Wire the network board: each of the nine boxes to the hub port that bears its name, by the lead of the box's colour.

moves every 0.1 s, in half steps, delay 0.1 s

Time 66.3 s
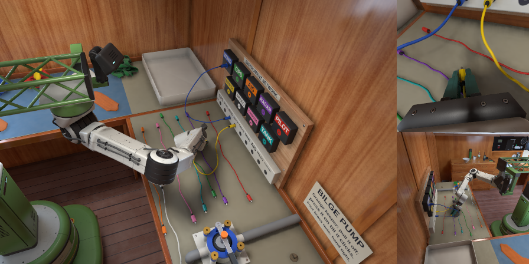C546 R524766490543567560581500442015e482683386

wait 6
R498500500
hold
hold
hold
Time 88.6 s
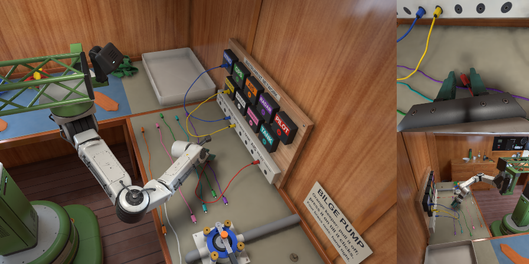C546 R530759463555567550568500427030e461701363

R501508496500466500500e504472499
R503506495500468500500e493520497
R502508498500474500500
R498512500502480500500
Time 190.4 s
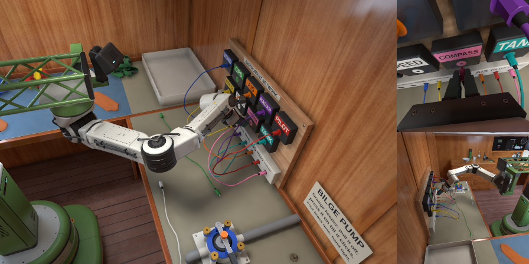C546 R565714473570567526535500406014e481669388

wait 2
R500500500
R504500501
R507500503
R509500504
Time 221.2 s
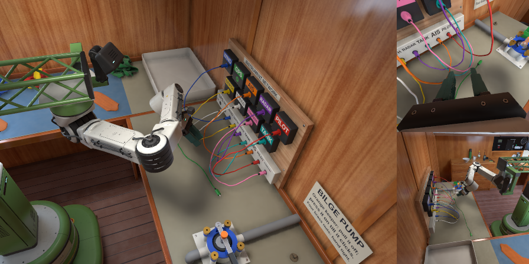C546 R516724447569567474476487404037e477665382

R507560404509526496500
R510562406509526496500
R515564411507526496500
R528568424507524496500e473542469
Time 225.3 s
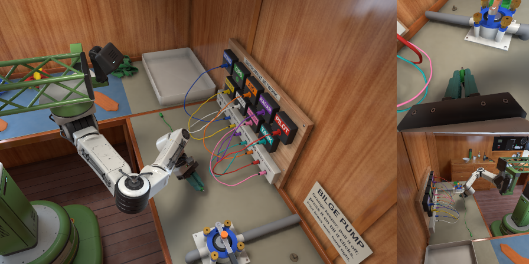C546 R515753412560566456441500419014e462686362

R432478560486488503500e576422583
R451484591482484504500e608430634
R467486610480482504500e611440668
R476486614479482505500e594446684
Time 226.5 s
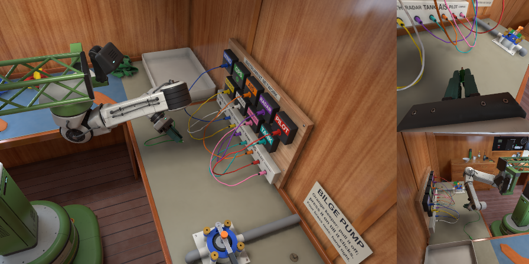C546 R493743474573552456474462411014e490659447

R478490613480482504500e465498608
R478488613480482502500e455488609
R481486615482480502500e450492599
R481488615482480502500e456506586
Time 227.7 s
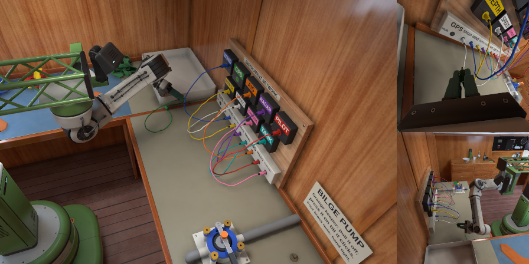C546 R496737543586541469513425436014e466664497

R610512535486484501500
R614524514490488502500
R613534493e532542478
R609538482e538550469
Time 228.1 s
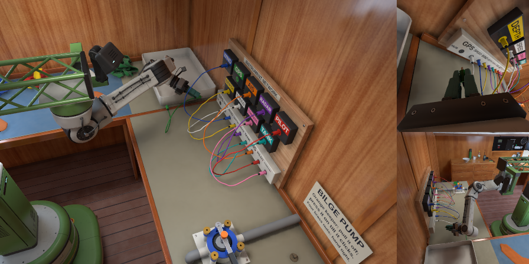C546 R518740550588539474520419445014e468669497

R596536481
R580528484
R551516491
R527508492
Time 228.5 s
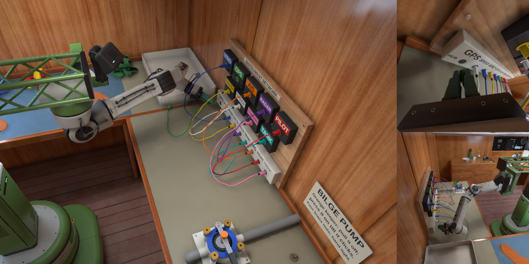C546 R536747547588540475521419445014e473679493

R509502496
hold
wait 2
R502498500
R507498503
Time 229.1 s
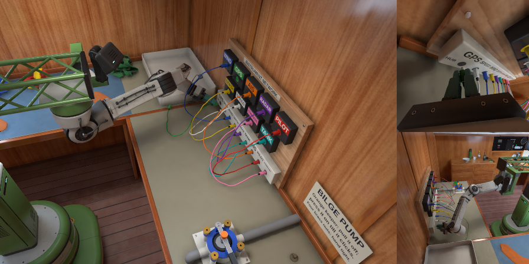C546 R538748546588540475521419445014e474680492

R509498504
R509498504
R509498504
R511500504
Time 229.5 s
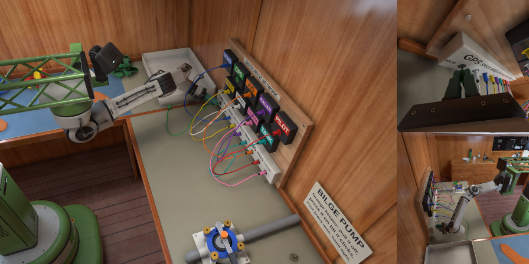C546 R540747547588540475521419445014e474681492

R511498504
R513498505
R515498505
R518498506
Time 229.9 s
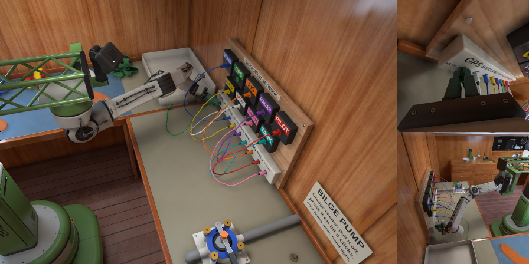C546 R541747548588540474521419445014e473682493

R520498506
R520498506
R522498507
R500500500500498498500
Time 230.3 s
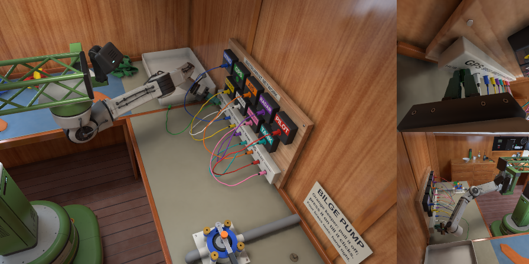C546 R543747548587540473521419445014e473683494

R500500500502496498500
hold
hold
hold
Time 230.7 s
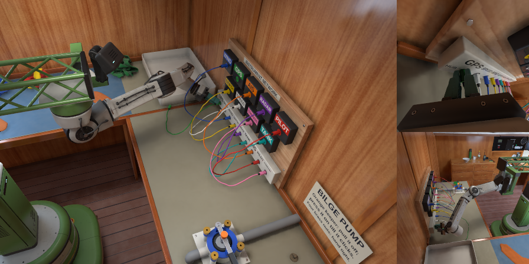C546 R543747548588540474520419445014e473682494

hold
R500500500
hold
hold
hold
R500500500500500500513
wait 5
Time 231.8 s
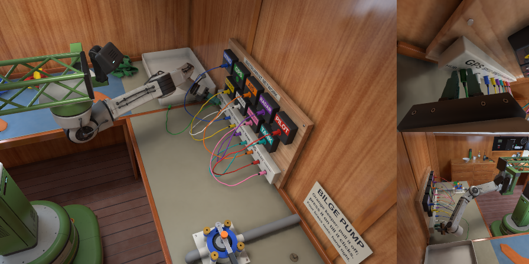C546 R543748548588540474520419445026e473682494

R494496501
R479488507
R457478512500498500500
R435470519502494502500
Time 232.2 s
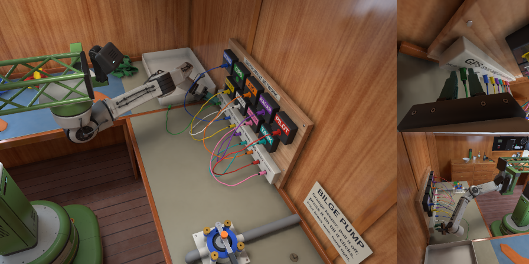C546 R540746549588540474521419445027e473682494

R422470519505490505500
R428476516509484512500
R439484512512478518500
R444488508513474522500
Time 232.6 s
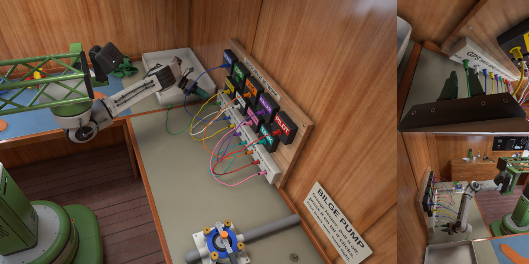C546 R525741553588546485530423444027e473672492

R443492509515472521500
R442492507515470521500
R440494505515470521506
R439496501513470522500
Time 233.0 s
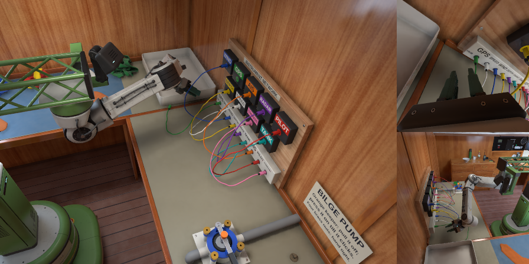C546 R513739554580559508553435445027e478662481

R438502499513472524500
R438506496515472523500
R435512494515470521500
R433512492515470521500
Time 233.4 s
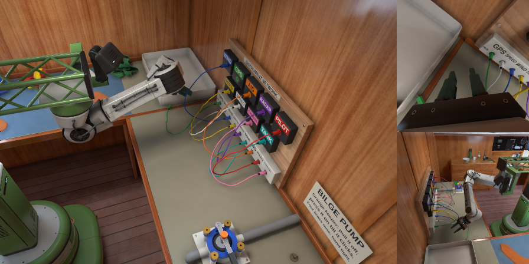C546 R499740554566569531573451452033e483657470

R433510492515470523500e519498447
R432510491515470523500
R432510491515470521500
R432510491515470521500
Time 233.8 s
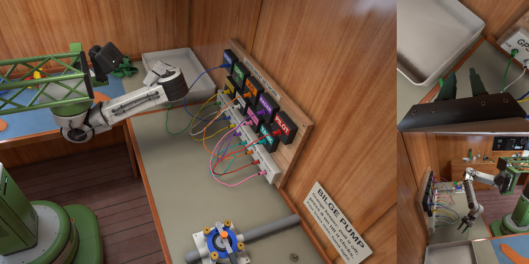C546 R485742552546573551589468466033e487657458

R432510491515470521500
R430508491515472523500e514520454
R432510491513472524500
R443516492513472520500
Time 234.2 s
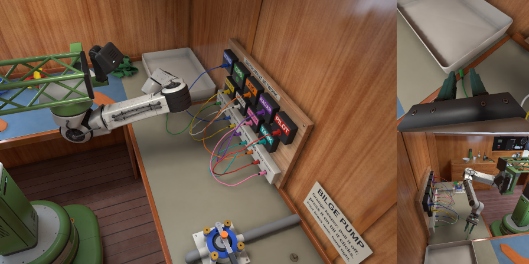C546 R470744550522572566598486483033e491662448

R462526496512474518500
R493538508511480514500
R524546517508486510500e503518505
R544548521
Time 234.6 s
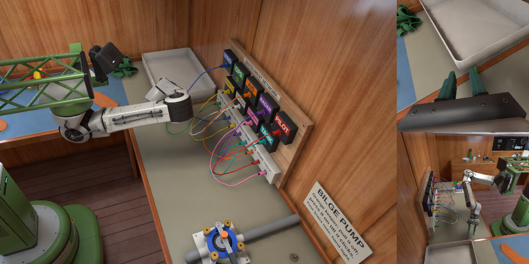C546 R465751551502568574600498499033e493668442

R545540519500498502500
R531526511
R515512505
hold
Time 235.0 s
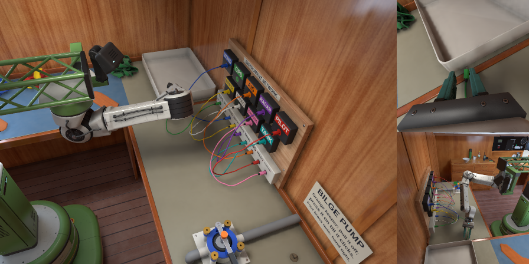C546 R473758554499567574600500501033e493669446

hold
hold
R501508504
R504518507
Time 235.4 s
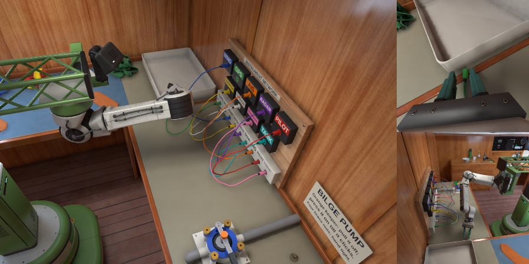C546 R473758554500567574600500501033e493669446

R505532511
R505538513
R505532511
R503520505
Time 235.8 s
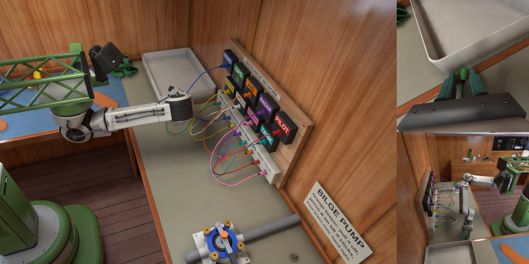C546 R474765557499567574600500501033e493675449

hold
R502502500
hold
R500500500500500500467
hold
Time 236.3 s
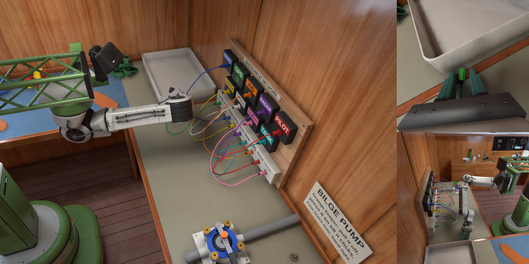C546 R475767557500567574600500501033e493678449

hold
hold
hold
hold
hold
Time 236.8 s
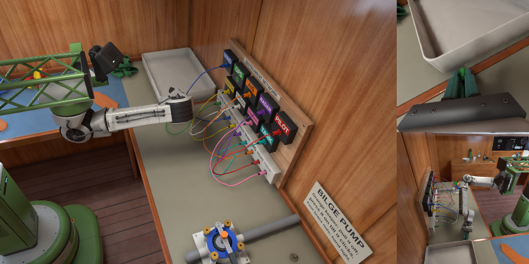C546 R475767557500567574600500501014e493678449

hold
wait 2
R496482493
R490462484e498466484
R471438472e499452467
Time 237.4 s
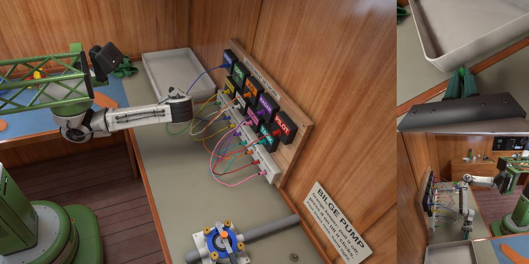C546 R474764556500567574600500501014e493677449

R451424466
R445420463500502500500
R449422464500506500500e497474460
R482422463500516500500e494464456
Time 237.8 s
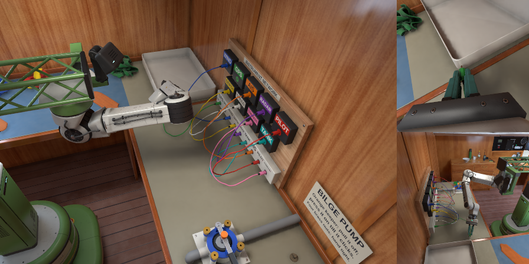C546 R465749549501567574600500499014e493669441

R520418461500526500500e489450451
R549418460500532500500e485448444
R563418461500536500500e488470439
R571418462500536500500e488480437
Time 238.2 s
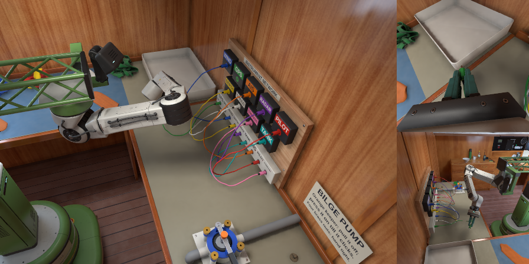C546 R470732541515567573598500480014e491660430

R573418459500536500500e490492439
R571418460500536500500e492502446
R571418460500538500500e492500455
R571418460500538500500e486482464
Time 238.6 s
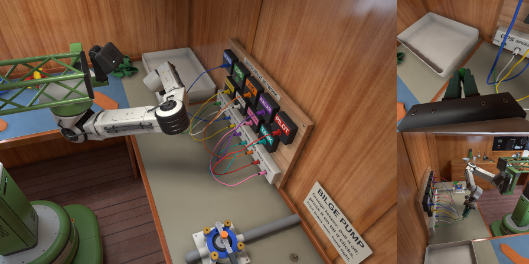C546 R485715532533567566589500455014e489657417

R570418458500536498500e488486472
R570418458500536498500e490488475
R569420458500538500500e496498482
R569418458500538500500e492484490
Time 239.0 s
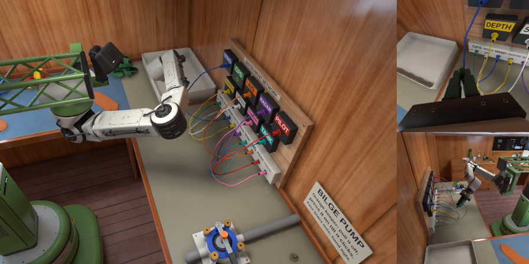C546 R500698523550567555574500433014e487655410

R569418458500536498500e493484495
R568418456500536498500e494484499
R568422456500536500500e497490507
R569430462500536500500e501494514
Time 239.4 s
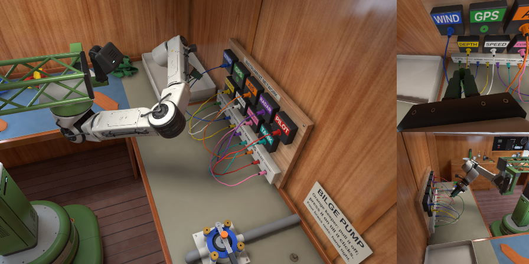C546 R514681514562567540554500416014e485653409

R571444470500532498500e500488518
R575480487500522498500e504498520
R580516503500514498500
R582548519
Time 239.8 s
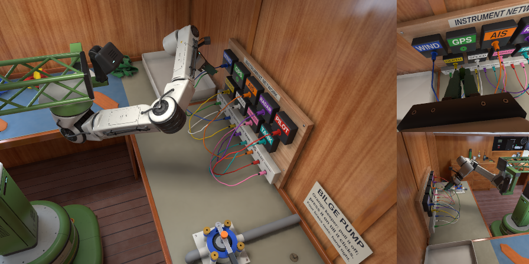C546 R530673509569567527536500407014e486651412

R579558525
R569554526
R556542522
R535524517
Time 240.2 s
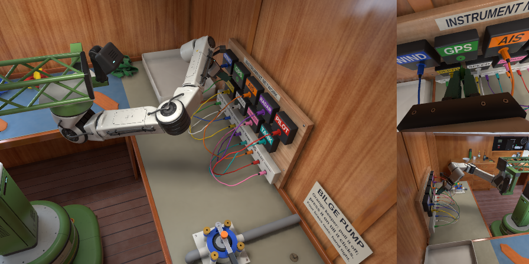C546 R545684514570567525535499406014e490658418

R518512508
hold
hold
hold
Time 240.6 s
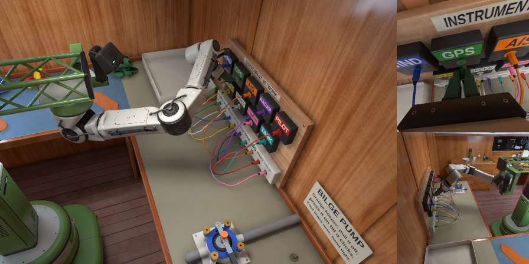C546 R549686515570567526535499406014e491661420

R500498500
R504498501
R507498505
R509500504
R511500504
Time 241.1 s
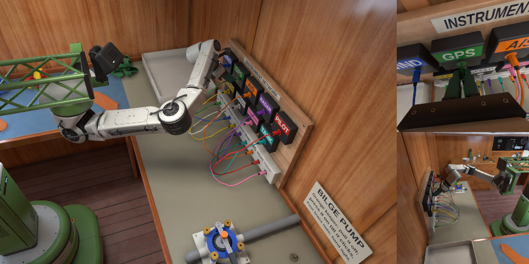C546 R550686516570567526535500406014e491661421

R511498504
R510498506
R512498506
R513498505
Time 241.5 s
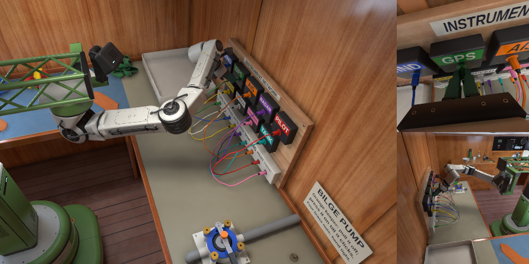C546 R552686516569568525535499406014e491661422

R516498507
R518500508
R520500508
R520498508
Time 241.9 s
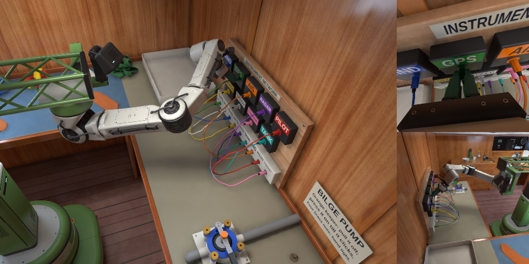C546 R553686517569568525535499406014e491662424

R500500500500500500500
R500500500501500496500
hold
hold
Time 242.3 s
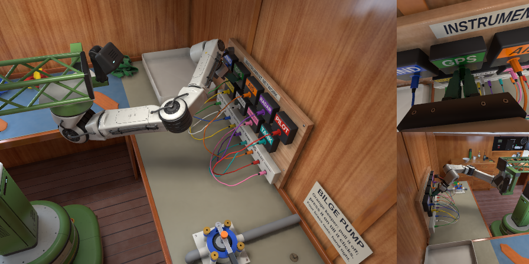C546 R553686517569568525535499406014e491662424

R502498502502500500500
hold
R500500500500500500500
hold
hold
hold
R500500500500500500513
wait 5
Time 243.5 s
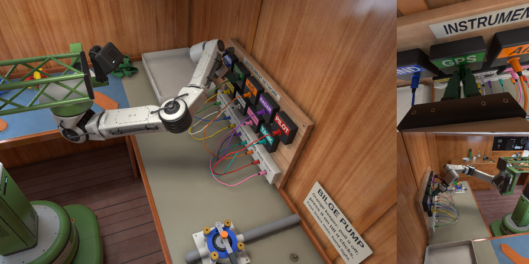C546 R553686517569568525535499406021e491662423

R498498498
R489488496502500498500
R478474493
R455456483
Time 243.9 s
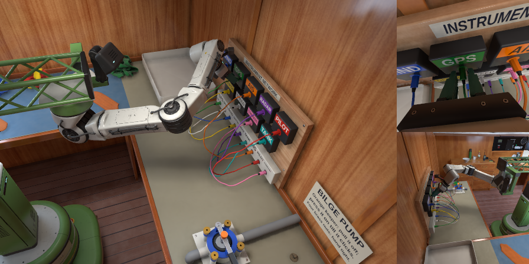C546 R552686516569567525535500406027e491661423

R433442476
R419438469
R413446468
R408456465e482474465
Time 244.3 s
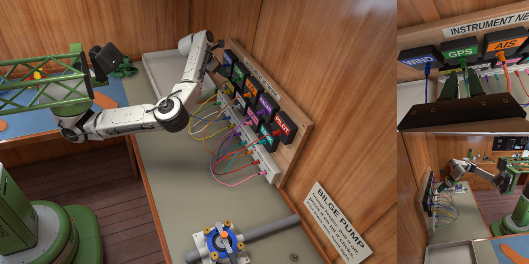C546 R540675512570567526535500406027e488654417

R404460464500500500540e490492472
R404466464500500500540e490492474
R402470465500500502540e484480475
R400474463498500502540e478470476
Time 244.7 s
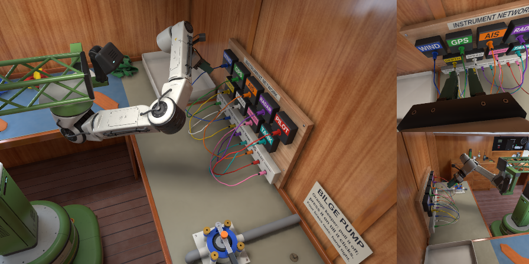C546 R520666505570566526535500406027e485650410

R401476463498500500540e477468479
R413480468500500500540e480472484
R431484474500502502540e485478489
R455490483500502502540
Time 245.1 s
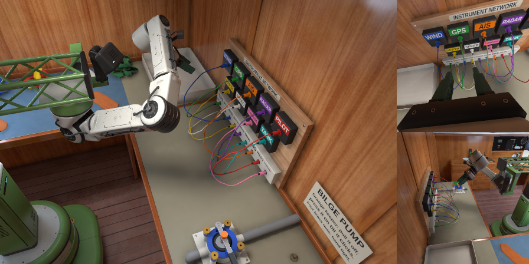C546 R501661497570566526535500406051e480644405

R476494493498500500534
R491496498
hold
hold
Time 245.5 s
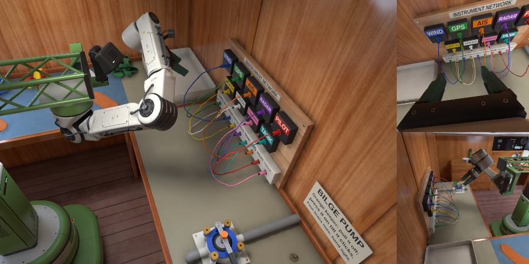C546 R494660495570567525535499406087e479642405

hold
hold
hold
hold
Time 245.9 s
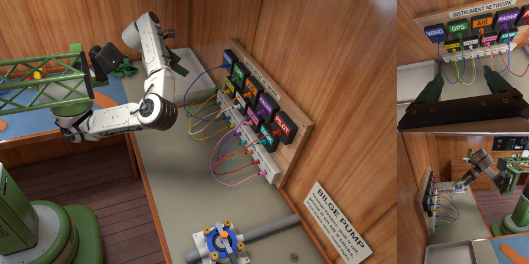C546 R494660495570567525535499406094e479642405

hold
hold
hold
hold
